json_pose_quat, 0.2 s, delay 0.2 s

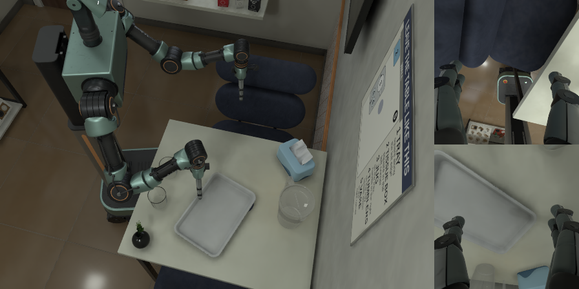R 400 -352 156, 0 0 -100, 0 100 0, 126, tips 0 -75 146, 12 74 147, -12 74 147. L 609 126 172, 0 0 -100, 0 -100 0, 126, tips 0 75 145, 12 -74 147, -12 -74 147. Base. Camera 457 -1033 1580, 2 51 -86, 100 -5 -1
{"right": {"position": [0.400, -0.352, 0.156], "rotation": [0.001, 0.000, -1.000, 0.000], "gripper": 0.126, "thumb": [0.000, -0.075, 0.146], "index": [0.012, 0.074, 0.147], "middle": [-0.012, 0.074, 0.147]}, "left": {"position": [0.609, 0.126, 0.172], "rotation": [0.000, -1.000, 0.000, 0.001], "gripper": 0.126, "thumb": [0.000, 0.075, 0.145], "index": [0.012, -0.074, 0.147], "middle": [-0.012, -0.074, 0.147]}, "base": [0.000, 0.000, 0.000]}

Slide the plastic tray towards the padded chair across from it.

{"right": {"position": [0.404, -0.356, 0.155], "rotation": [0.001, -0.021, -1.000, -0.001], "thumb": [0.000, -0.074, 0.146], "index": [0.012, 0.073, 0.147], "middle": [-0.012, 0.073, 0.147]}}
